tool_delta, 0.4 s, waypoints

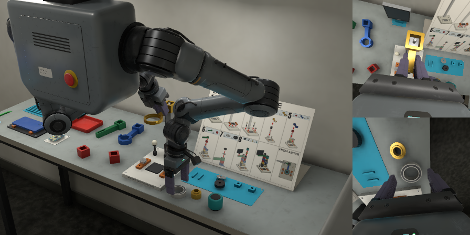R -12 874 1253, 0 100 0, -54 0 -84, 82. L -66 678 1443, 29 86 43, 83 0 -56, 19. Base. Camera 914, -1 44 90, 100 2 0

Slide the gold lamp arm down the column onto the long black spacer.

R500500500 L454501576500500500491 B500500500
